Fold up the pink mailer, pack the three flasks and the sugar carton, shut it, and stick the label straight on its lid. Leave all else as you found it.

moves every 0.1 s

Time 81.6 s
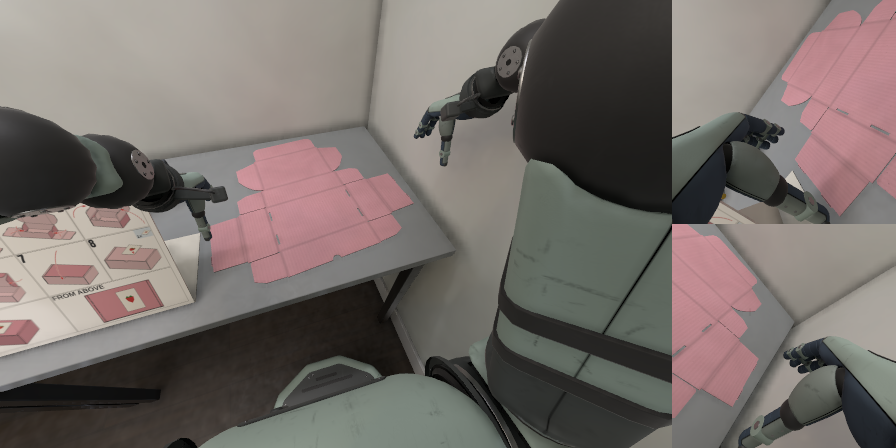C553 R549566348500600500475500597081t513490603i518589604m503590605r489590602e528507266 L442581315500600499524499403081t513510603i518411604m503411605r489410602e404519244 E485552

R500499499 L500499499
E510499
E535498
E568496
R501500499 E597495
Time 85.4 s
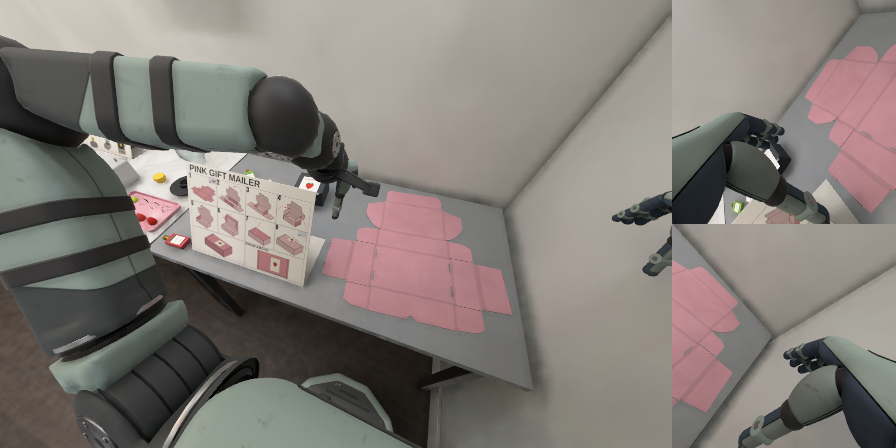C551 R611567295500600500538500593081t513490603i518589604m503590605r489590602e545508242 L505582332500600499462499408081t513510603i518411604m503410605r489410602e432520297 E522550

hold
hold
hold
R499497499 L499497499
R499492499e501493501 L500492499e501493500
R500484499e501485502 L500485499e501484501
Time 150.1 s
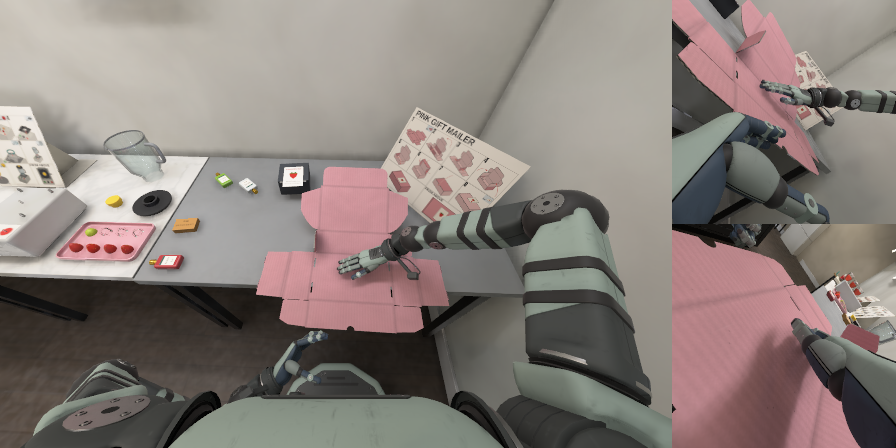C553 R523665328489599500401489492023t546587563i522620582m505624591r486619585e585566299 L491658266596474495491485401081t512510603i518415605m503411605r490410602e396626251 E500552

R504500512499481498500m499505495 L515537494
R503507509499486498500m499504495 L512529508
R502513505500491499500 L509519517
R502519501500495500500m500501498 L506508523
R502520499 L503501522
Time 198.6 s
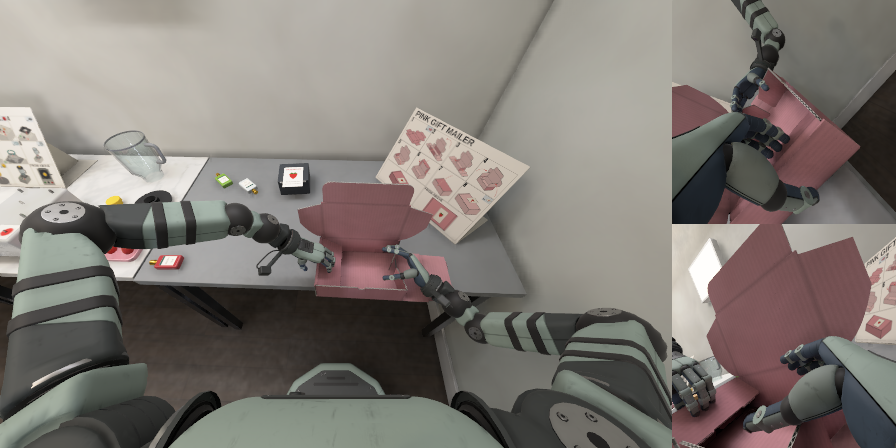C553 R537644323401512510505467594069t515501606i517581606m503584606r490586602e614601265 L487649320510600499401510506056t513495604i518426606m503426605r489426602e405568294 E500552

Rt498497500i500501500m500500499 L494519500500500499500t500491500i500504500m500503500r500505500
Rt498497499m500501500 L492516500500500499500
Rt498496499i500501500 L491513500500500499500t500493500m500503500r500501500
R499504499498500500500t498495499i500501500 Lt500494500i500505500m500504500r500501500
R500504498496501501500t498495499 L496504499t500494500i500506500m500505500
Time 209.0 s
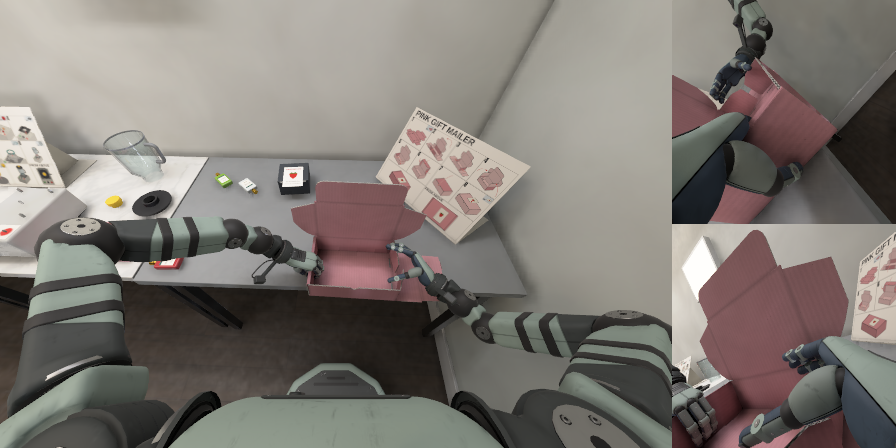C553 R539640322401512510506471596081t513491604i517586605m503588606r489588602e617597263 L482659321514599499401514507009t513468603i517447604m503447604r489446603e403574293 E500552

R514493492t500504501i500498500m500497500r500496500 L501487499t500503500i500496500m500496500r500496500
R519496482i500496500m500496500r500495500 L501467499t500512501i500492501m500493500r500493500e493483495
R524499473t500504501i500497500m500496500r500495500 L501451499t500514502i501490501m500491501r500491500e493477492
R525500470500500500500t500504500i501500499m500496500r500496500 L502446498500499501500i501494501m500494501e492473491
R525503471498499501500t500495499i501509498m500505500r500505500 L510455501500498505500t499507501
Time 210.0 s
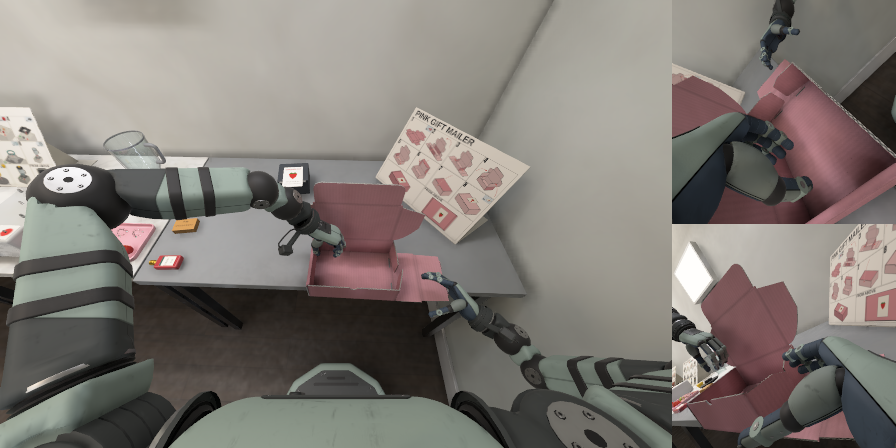C553 R562644300400506505504486599081t513490603i518587605m503589606r489590602e624591246 L496634326488599498401487495034t513484605i518437606m503437605r489436603e421553299 E500552

R516514481488497505500 L527518507500495514500
R516514482489498505500 L517535504500497508500e537520513
R516514483489498505500 L509548502500498503500
R515514483488497505500 L505553500
R516514483488497505500e497512495 L503545499
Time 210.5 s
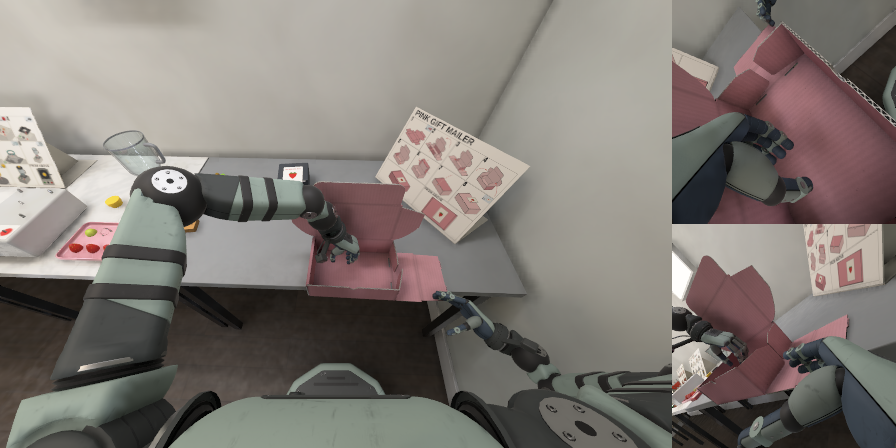C553 R570651291400498501500506600081t513490603i518589604m503589606r489590602e623594245 L504650328474596496404473489035t513484605i518437606m503437605r489436603e440562306 E500552

R517514482488497505500e497513492 L501529498
R514511484491498504500e497513493 L499515498
R506505492
Li500497500
R498499501500500500500 Li500496501
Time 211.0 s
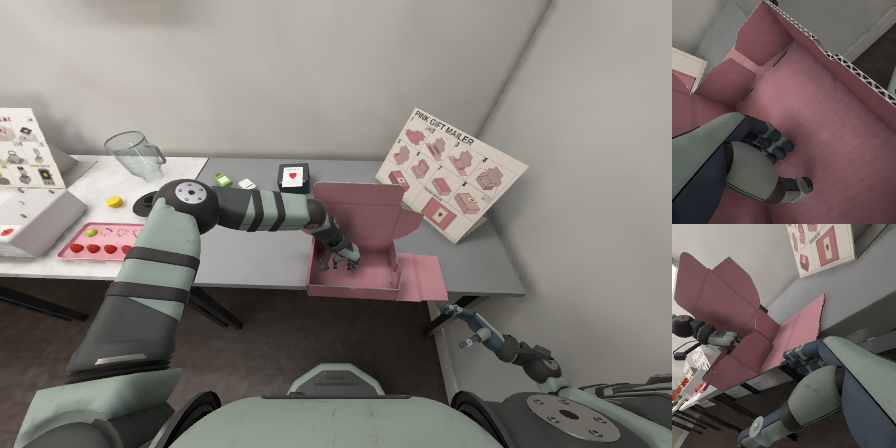C553 R577656285400491498496520598081t513490603i518589604m503589606r489590602e622599243 L506660329475597497404475489033t513484605i518440605m503438605r489436603e441567307 E500552

Li500495501m500497501
R500511501
R501532503e483540497 Li499494501
R501535509e480545493 Li499494501
R502518517e488524495 Li499493501m500497501
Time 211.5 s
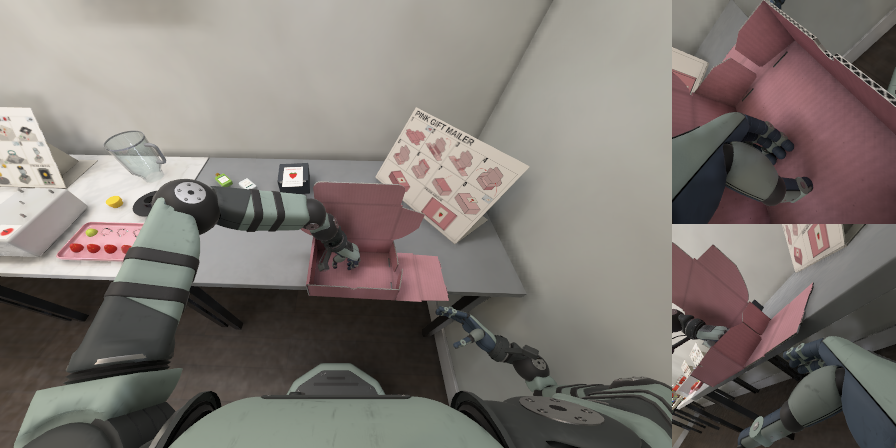C553 R577666287400491497496521598081t513490603i518589604m503589606r489590602e617611242 L506660329475597497404475489033t513484605i518439605m503438605r489436603e441567307 E500552

R502496522503498497500e501497503
R501482516507495493500e511477507 Li500492501m501496501
R501476508511492490500e515467508 Li500492501
R500476503513492488500 L497505499i500491501
R499478503514492488500t500503501i500498501m500497500r500497500
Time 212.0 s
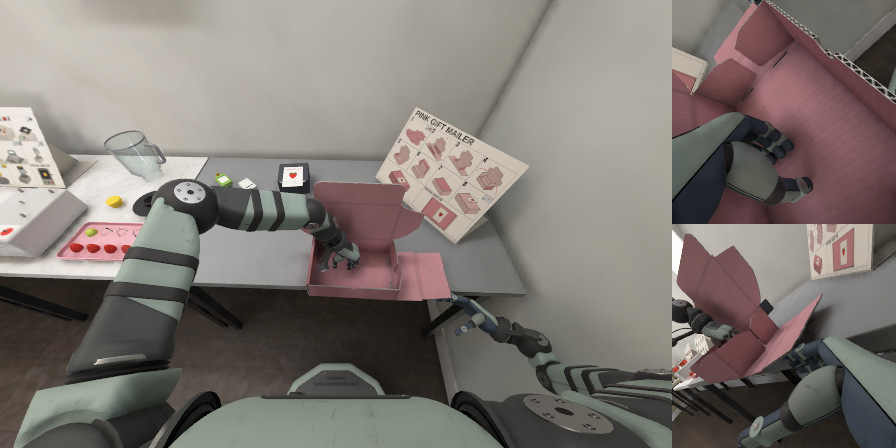C553 R578659294401505488488508599081t513490603i517589604m503589606r489590602e621600244 L506660329475597497404475489034t513484605i518439605m504437605r489436603e441567307 E500552

R498481505513491489500i500497501
R498482508512490488500 Li499490501m500496501
R497483509512490488500
R495484509512490489500t500503500i501498500m500498500r500497500 Li499489501
R494485510513490489500t500504501i501500500m500499500
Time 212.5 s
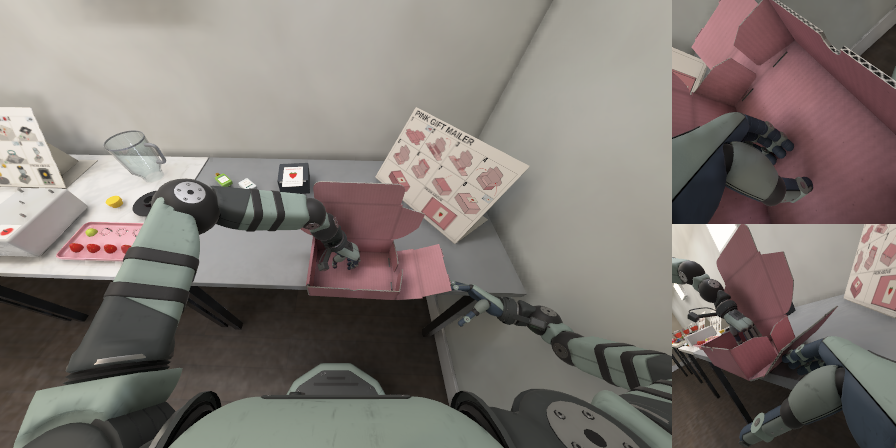C553 R578651297408529475471490595079t513493604i517584606m503586606r489586602e625586243 L506660329475597497404475489034t513484605i518439605m504437605r489436603e441567307 E500552

R493484510514490489500t500516502i501494501m500496500r500497500 Li499488501
R492484510514490489500t500527501i501488502m500492500 Lm500496501
R491485510513490489500t501529500i500486502m500491500r500496500 Li499487501
R490486510512490489500t502534494i500481500m500489500 Lm499496501
R490486509512489489500t502522493i500484497m500489499
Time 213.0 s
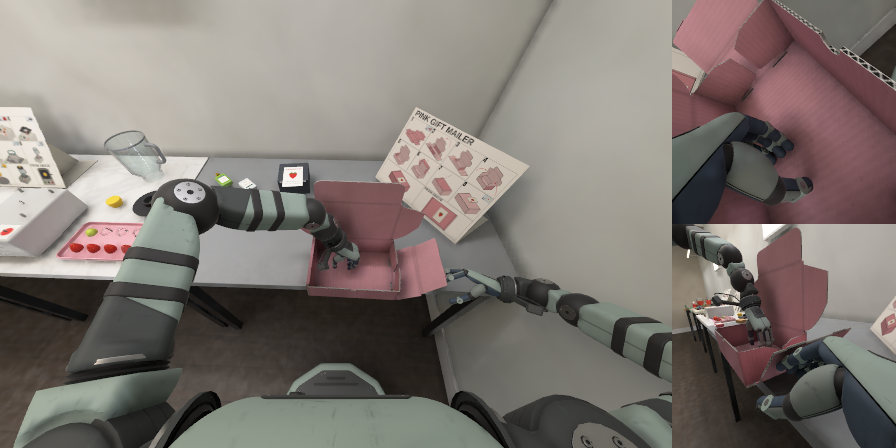C553 R574644303421553470452476584034t514525605i516567608m504576606r490581602e626580241 L506660329475597497404475489034t513484605i517439605m504437605r489436603e441567307 E500552

R489486509511489488500t499482500i501505497m500495500r500490500 Li499487500
R488486509510489488500t498474502i502511497m500498500r500490500 Li500486500
R487487509511489488500t498472502i501516499m500504500r500495500 Lm500496501
R487488509512489489500t499483500i501515499m500506500r500503500
R486488509512489490500t500491500i501513500 Li500486501
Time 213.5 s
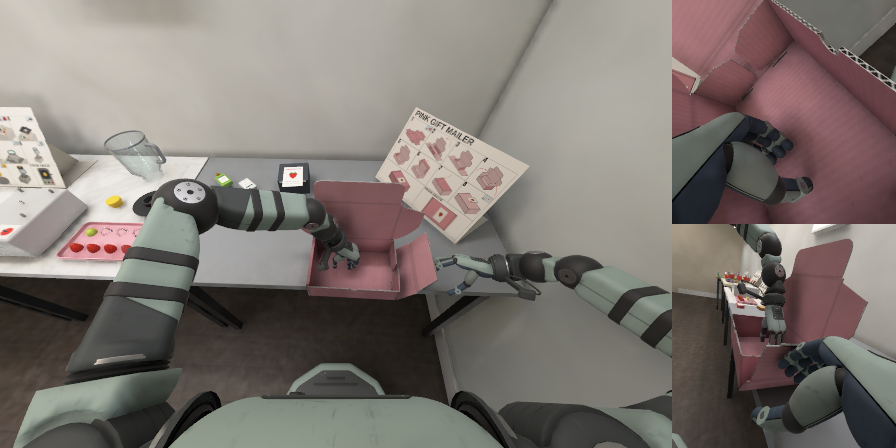C553 R569638307441574470431473567054t513507605i518573605m503573605r490574602e626577245 L506660329475597497404475489035t513484605i517438605m503436605r489436603e441567307 E500552

R484489508512489490500t500499500i501505500m500499500r500499500
R483490508512488490500t500501500i500503500m500499500r500499500
R483490508512488491500t500501500i500500499
R483491508511488491500i499500500m500501500 Li500486501
R482492507511488491500t500501500i500496500m500499500r500499500 Li500485501
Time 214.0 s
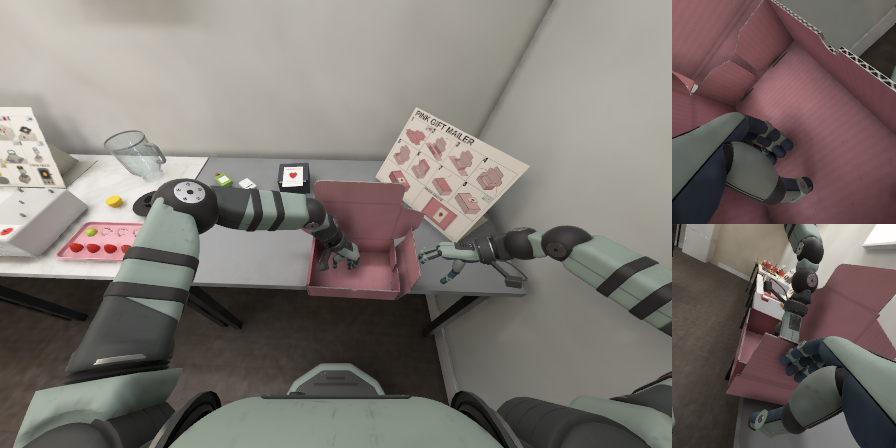C553 R561633312461589477414474545059t513504605i518577605m503574605r490574602e624574253 L506659329475597497404475489035t513484605i517438605m503436605r489436603e441567307 E500552

R482493507512487492500t500505500i500495501m500498500
R482495506512487493500t501513500i500492501m500496500 Li500485500m500498501
R482496505513488494500t501520498i499489500m500495499
R483498505514488495500t500497500i500501500m500502500
R485499505515488497500i500504500m500505500e496500510 Li500484500
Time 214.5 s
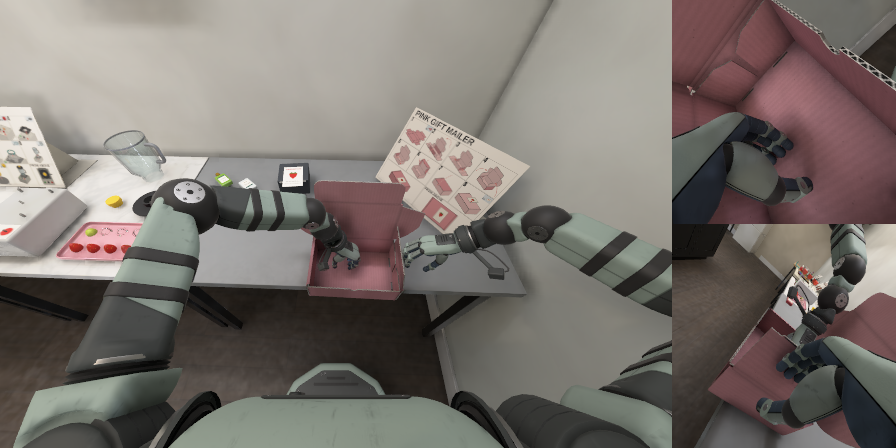C553 R553631316477597492404478518037t513519604i517567605m503568605r490573602e621570261 L506659329475597497404475489035t513484605i518437605m504436605r489436603e442567307 E500552

R481503505512490496500 Lm499498501
R473508503506494493500m500505501
R469515503502497491500 L498505499500500501500m499499501
R471523502500499491500
R480528501500500493500t500498500i500504500m500505500r500501500
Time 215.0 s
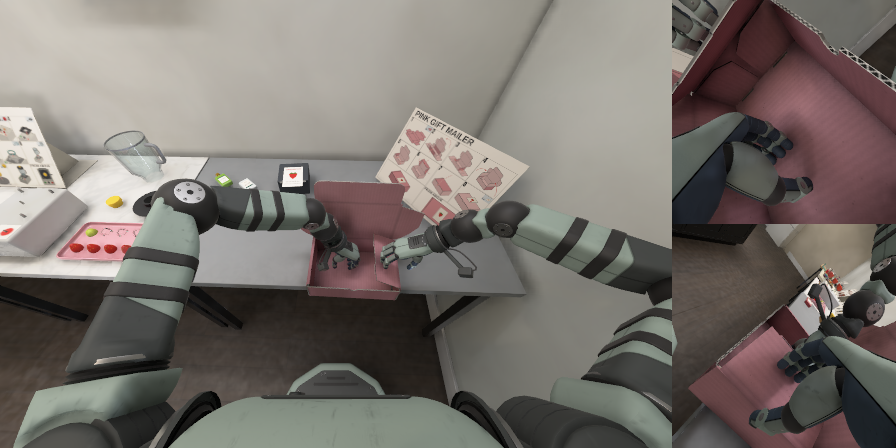C553 R540637318489599500401489506053t513506605i518572606m503573605r490573602e615570273 L506660329475597497404475489035t513484605i518437605m503436605r489436603e441567307 E500552

R492529499
R501527499500500500500t500499500i500501500m500504500 Lm500499501
R503523499500500502500
R503520499500500502500t500502500i500498500m500496500r500497500
R504517499t500503500i500497500
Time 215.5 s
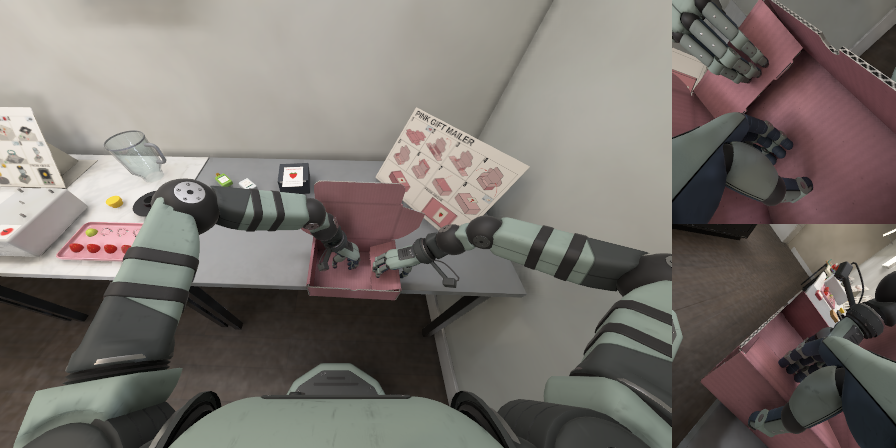C553 R539649318490600500401490506058t513505605i518574606m503577605r490574602e613574276 L506660329475597497404475489035t513484605i518437605m503436606r489436603e441567307 E500552

R505514499500500501500t500506500i500501500m500492500r500494500
R506512500500501502500t500508500m500501500r500495500 Lm500499500
R505509500t500502500i500498500m500499500r500497500
R503505499t500503500i500495500r500499500
R501502500t500503500i500493500m500496500r500499500 Li500486500
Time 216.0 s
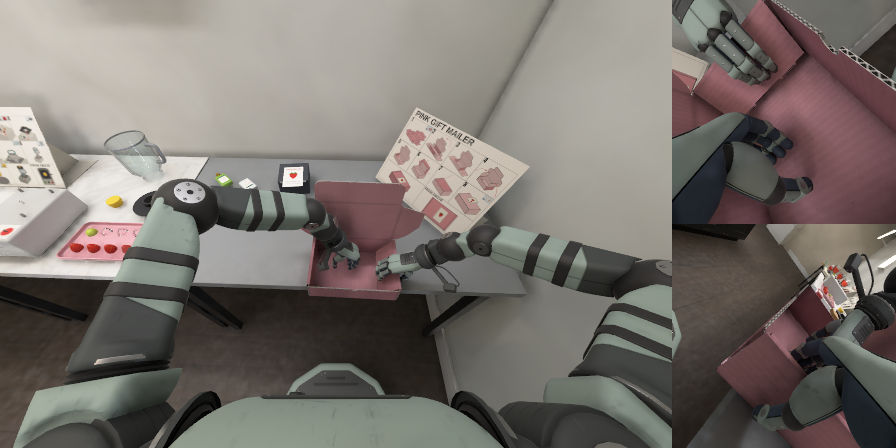C553 R541655318487599501401487506049t513511605i518573606m503573605r490569602e614577275 L506660329475597497404475489036t513484605i518436605m503436606r489436603e442567307 E500552

R501501500t500504500i500494500m500496500
Rt500504499i500494499m500496499
Rt500504499i500494500m500495500r500499500
Rt500504499i500493500m500495500 Lm501500500
Rm500495500r500499500
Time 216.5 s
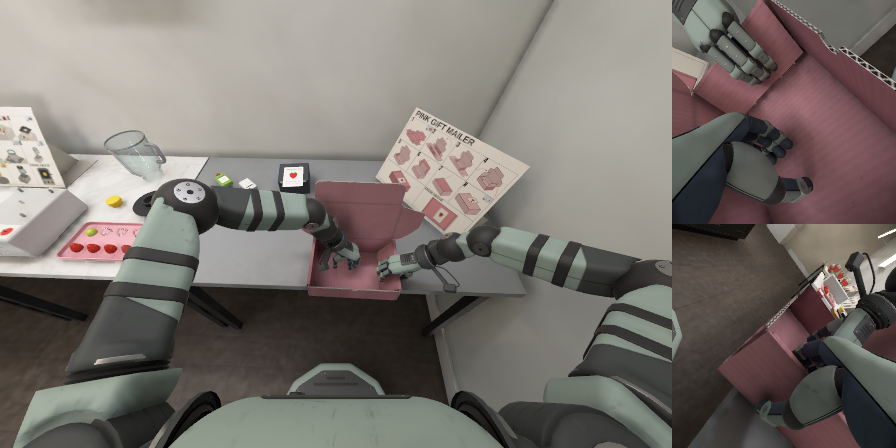C553 R541656318488599501401488506038t513517604i518568606m503568605r490568602e614577275 L506660329475597497404475489036t513484605i518436605m503436605r489436603e442567307 E500552

Rt500503499i500494499m500495499 Li500487501
Rt500503499i500494499r500499500 Lm500501500
R501501500500500499500t500504499i500494499m500496499 Lm499501500
R501503500500500498500t500505500r500499500e499505502 L497506498i500488500
R501504500500499498500t500506500i500494500m500496500r500499500e498504502 Li500489500
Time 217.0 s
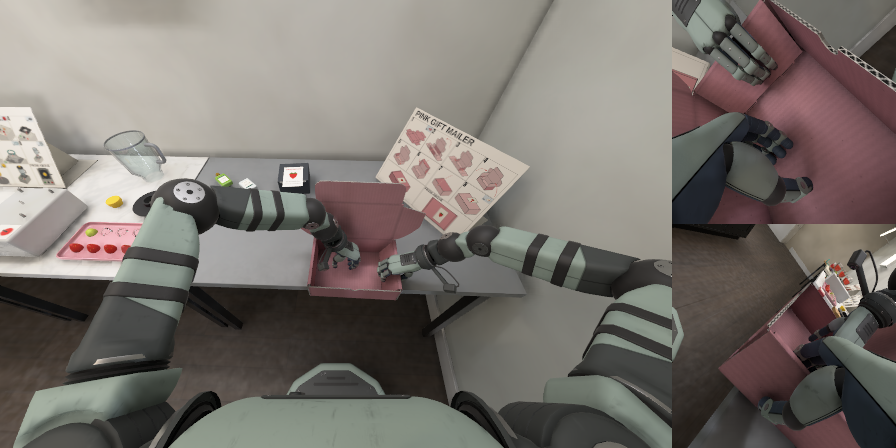C553 R542656318489599501401489506032t513520603i518564605m503564605r490567602e614577275 L506659329476597497404475489036t513484605i518435606m504437605r489436603e441567307 E500552

R502505499500500498500t500507499i500494499m500496500r500498500
R501503500500500498500t501508499i500493499m500496500
Rt501509498i500492499m500495500r500498500 Li500490500
R499502500500500498500t501509498m500495499r500498500
R500502499500500499500t501511497i499491498m500495499r500498500
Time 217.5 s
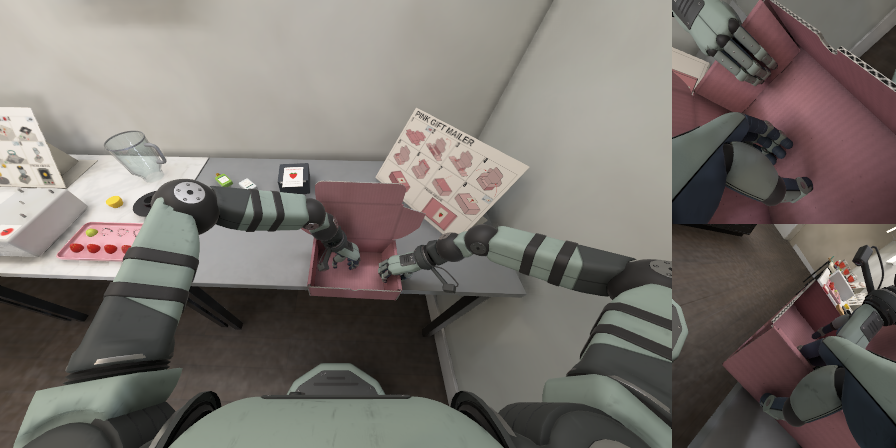C553 R542657318491600501401491506024t513524603i518560605m503560605r490565602e613578276 L506660329476597497404476489036t513484605i518435606m503437605r489436603e441567307 E500552

R501501499500500503500t501513497i499490498m500495499r500498500 Li500491500
R503501499500500508500t501514496m500494499r500497500
R503501499500500511500t501515496i500489498
R503500499501500512500t501516495i500488497m500493498r500497499 Li500492501
R503500500501500512500t502516495i500486497m501492498r500497499
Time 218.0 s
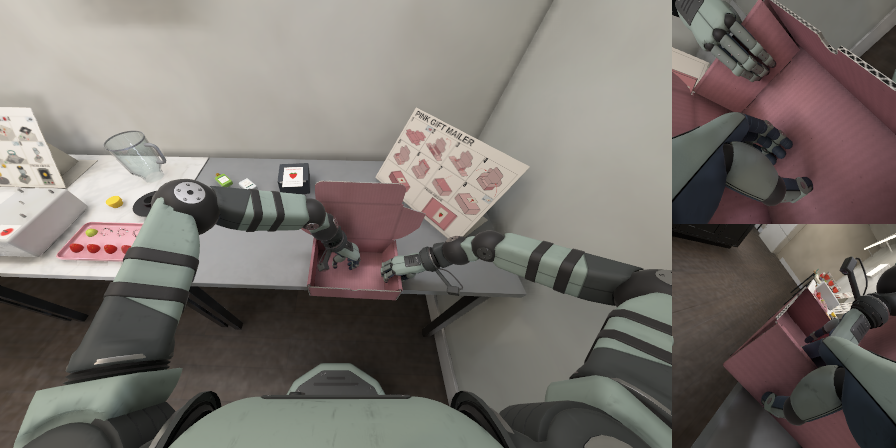C553 R543657318481598501402481506021t513526603i518559605m503560605r490562602e615580272 L506660329476597497404475489036t513484605i518435605m503437605r489436603e441567307 E500552

R503499500500500512500t502516494i499485496m501491497 Li500492501
R502499499500500513500
R502498499501500512500t502517494i499483495m500489496r500498500
R501498499501500508500 Li500493501
Rt502519493i500484495m500490497r500498500
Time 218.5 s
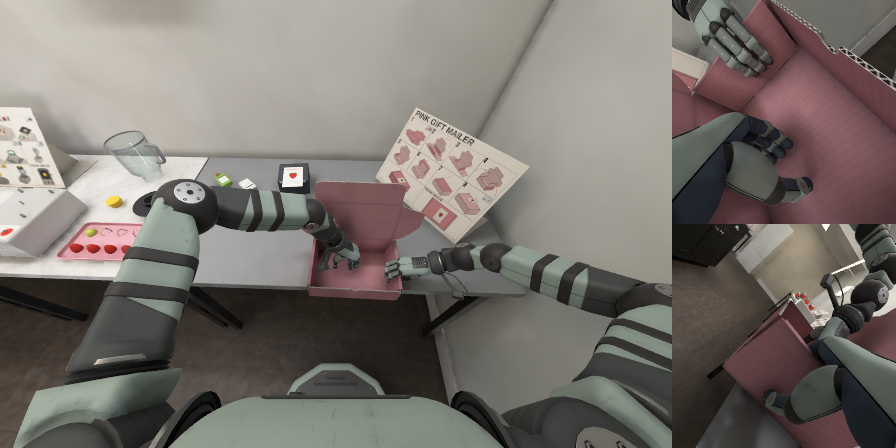C553 R544657317461592502408461505016t513528603i518557605m503557605r490559602e617583269 L506660328476597497404476489035t513484605i518436605m503437605r489436603e441567307 E500552

R500498500500500502500t503520492r500497500
Rt503522491i499484495
hold
Rt503524489i499484494m500491496r500497499
Li500494500
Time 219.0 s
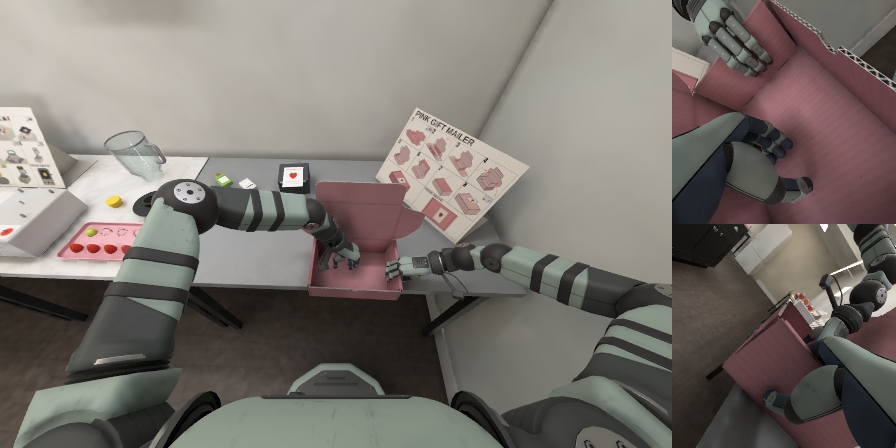C553 R544657317461592502408461505015t513528603i517555605m503556605r490557602e617583269 L506660329476597497404476489036t513484605i518436606m503437605r489436603e441567307 E500552

Rt504525488i500483493r500497499
hold
Rt504527487i499482493m501491496 Li500495501
hold
Rt504528486i499481493m501490496r500497500
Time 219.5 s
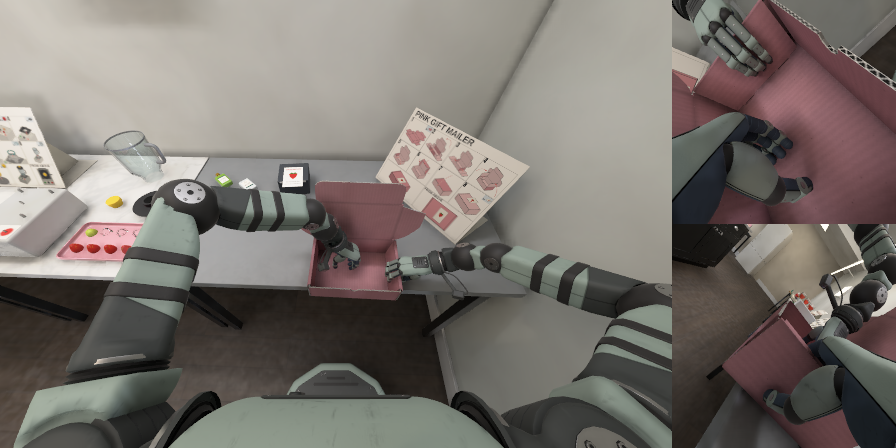C553 R544657317461592502408461505014t513529603i518555605m504555605r490556601e617583269 L506660329476597497404476489036t513484605i518436605m503437605r489436603e441567307 E500552

Rt504529485
R498499500500500499500t504530484i499480492m500490495r500496499
R497499499500500492500 Li500495501
R495500499499500486500
R494501500499500483500t505531483i499479492m500489496
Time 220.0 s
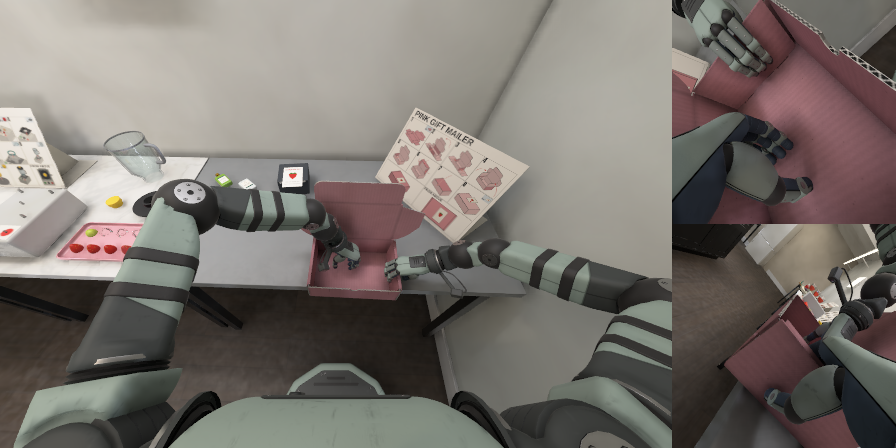C553 R543657317469595502405469506010t513530602i517552604m503553604r489554601e616581271 L506660329476597497404475489035t513484605i518437605m503437605r489436603e441567307 E500552

R493501500499500483500
R494501500500500486500t505532482i501483493r500498500
R495501501500500491500t506532482i503486494m501495498 Li500494500
R496500501500500496500t505531482i503484493m501494498r500498500
R497500500 Li500492501
